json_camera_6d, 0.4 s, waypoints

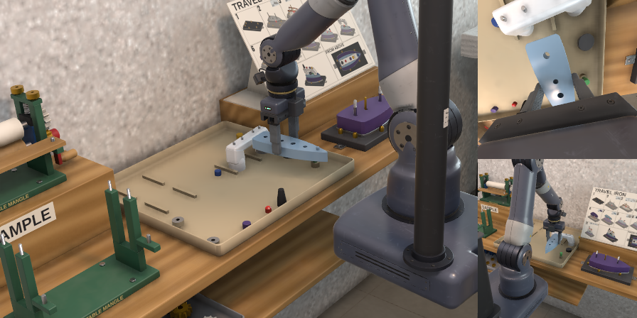R 106 -36 1815, 8 90 44, 61 -39 69, 57. Base. Camera 850, -8 -90 -44
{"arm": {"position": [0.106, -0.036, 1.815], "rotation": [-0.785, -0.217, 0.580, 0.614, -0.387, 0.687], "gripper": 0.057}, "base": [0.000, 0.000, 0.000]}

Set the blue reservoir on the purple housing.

{"arm": {"position": [0.189, -0.089, 1.848], "rotation": [-0.977, -0.011, 0.214, 0.197, -0.444, 0.874], "gripper": 0.049}, "base": [0.000, 0.000, 0.000]}
